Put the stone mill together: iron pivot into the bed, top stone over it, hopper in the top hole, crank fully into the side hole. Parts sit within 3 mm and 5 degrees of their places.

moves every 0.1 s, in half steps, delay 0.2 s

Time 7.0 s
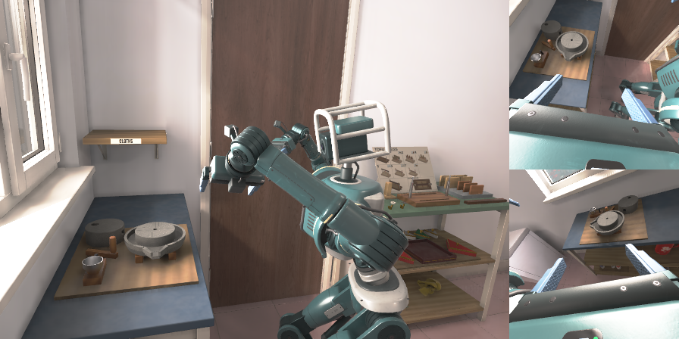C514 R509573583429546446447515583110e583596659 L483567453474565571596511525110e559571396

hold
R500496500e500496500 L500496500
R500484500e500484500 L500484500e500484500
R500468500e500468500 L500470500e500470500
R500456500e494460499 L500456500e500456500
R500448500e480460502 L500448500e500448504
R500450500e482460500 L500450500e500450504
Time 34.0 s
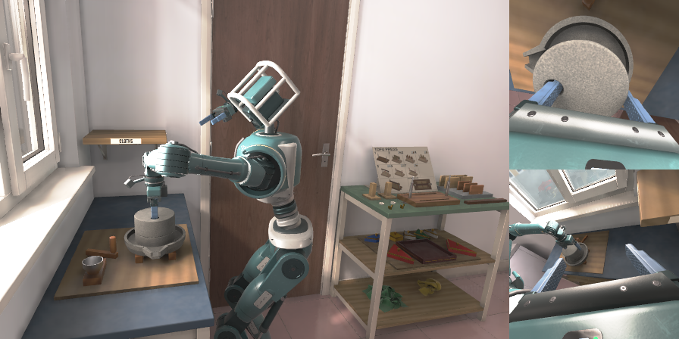C514 R444546637431546444444515582110e517568714 L412626541500600499474501596102e445554476

hold
L503500499
L502490501
L500476500
L500468500e506482500
L500464500e510478497
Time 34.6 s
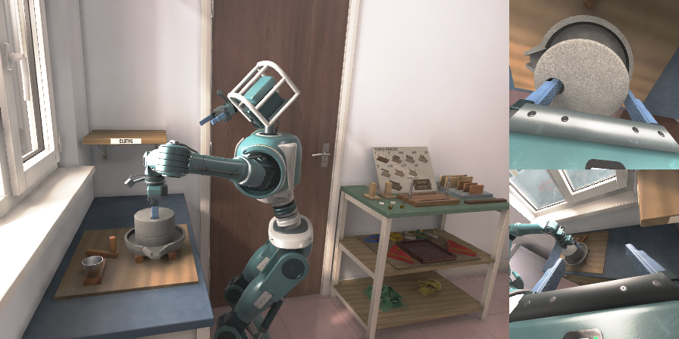C514 R444546637431546444444515582110e517568714 L413625541500600500474500596108e446554476

L500468500
L500474500
L500486500
hold
L500500500
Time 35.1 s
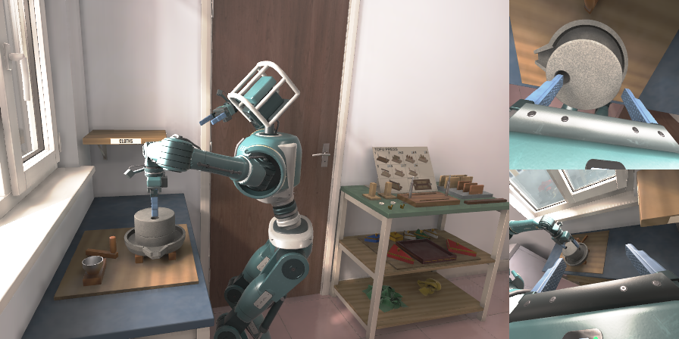C514 R444546637431546444444515582110e517568715 L413616541500600499474500596108e447550476

hold
L500498500500500500470
L494486493498496506500
L484476485495492509500
L469478469492488514500
L454486452488486519500
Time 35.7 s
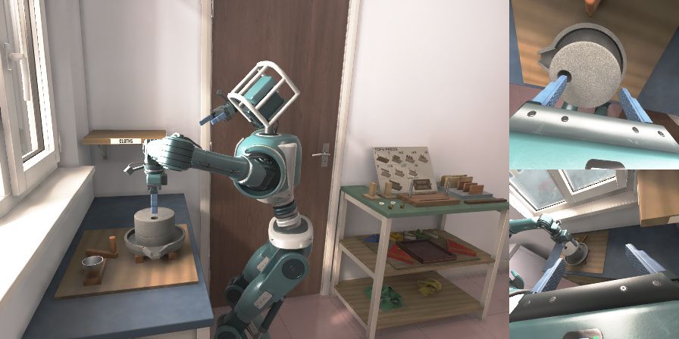C514 R444546637431546444444515582110e517568715 L412614540497600498472501596091e448549475

L447500437487484523500
L447512431486482525500
L451520428484480524500
L456524425484480524500e516506480
L464530426486480525500
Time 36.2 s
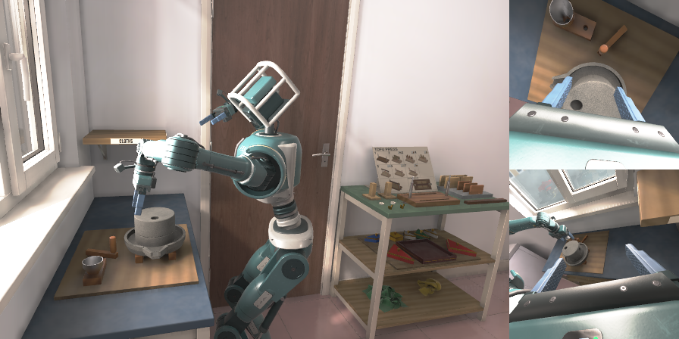C514 R444546637431546444444515582110e517568715 L399613525479597485457504590078e451549472

L470534427486480525500
L475538426484482524500
L477538427484482524500
L479542432484480524500e507540481
L479542438486482525500e502536488
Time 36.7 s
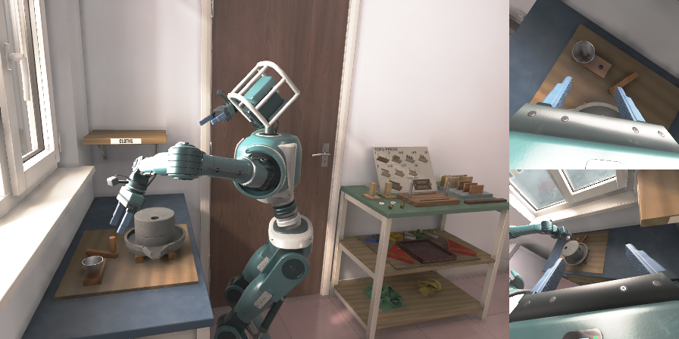C514 R444546637431546444444515582110e517568715 L390622505463587467440504580078e455553466

L478538451488486521500e498528495
L481530465490488515500e490524503
L485524477495492509500e494526500
L488518487e496524500
L492510493499500502500
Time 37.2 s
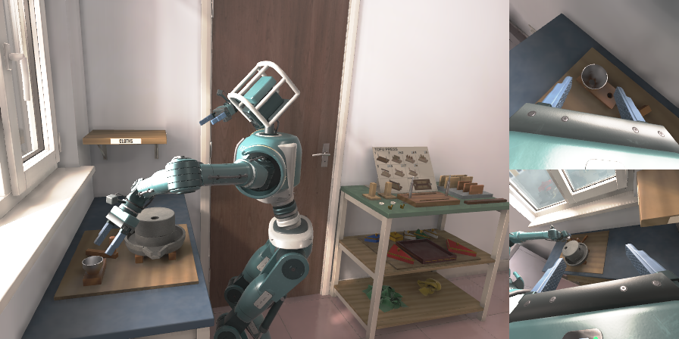C514 R444546637431546444444515582110e517568715 L385632492453575453429501571078e455562464

hold
L500500500
hold
hold
L495508496
L491514490
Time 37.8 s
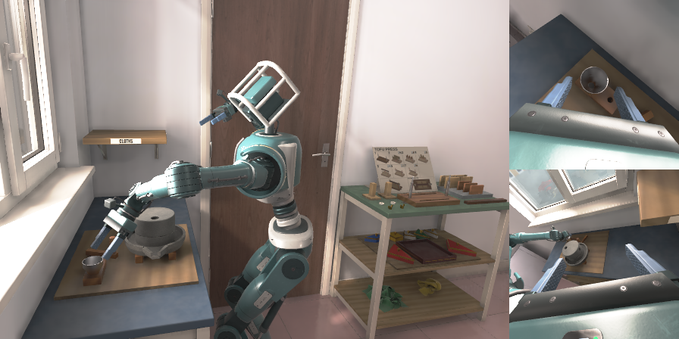C514 R444546637431546444444515582110e517568715 L383634490453574452429500570078e455565464

L485524484
L481530482
L481530482
L483526483
L487518489
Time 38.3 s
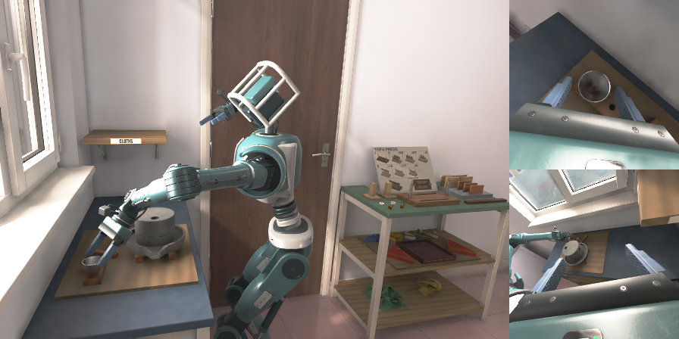C514 R444546637431546444444515582110e517568714 L380640487453574452429500570078e454567464

L492510493
L497504497
hold
hold
L500500500500500500460
